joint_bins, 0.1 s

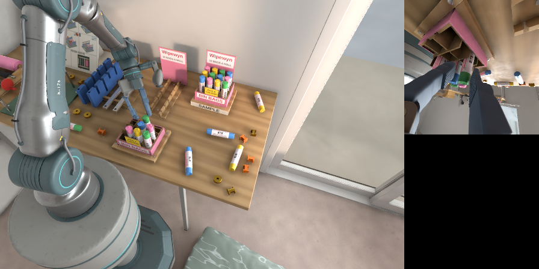R joints -7 33 115 -28 71 162, 400 -63 110, -48 -50 -72, 70 -71 3, 34. Torso joints 124. Base. Camera -125 -458 827, 57 18 -80, 33 -94 2

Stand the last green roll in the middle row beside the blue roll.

123 122 131 133 123 121 96 128 128 128 128
